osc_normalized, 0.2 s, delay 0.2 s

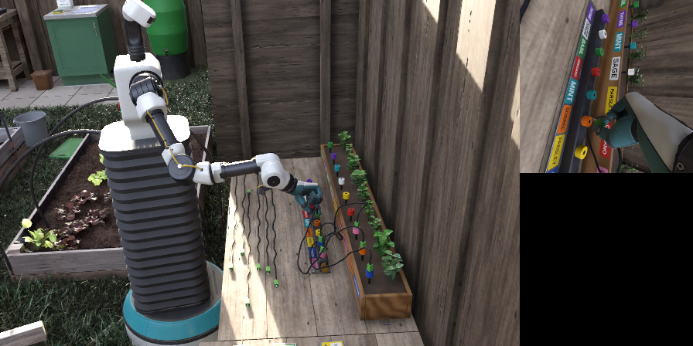R 543 -567 88, 41 -48 -77, 72 70 -5, 0, tips 26 37 124, 16 57 125, 7 45 64, -10 42 56, -22 41 52. Base. Camera 118 -2049 1066, 14 87 -47, 98 -19 -6

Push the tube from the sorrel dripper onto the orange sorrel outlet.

[-0.001, -0.010, -0.005, -0.041, -0.014, -0.004, 1.00, 0.000, 0.000, 0.000, 0.000, 0.000, 0.000, 0.000, 0.000, 0.000, 0.000, 0.000, 0.000, 0.000, 0.000, 0.000, 0.000, 0.000, 0.000]
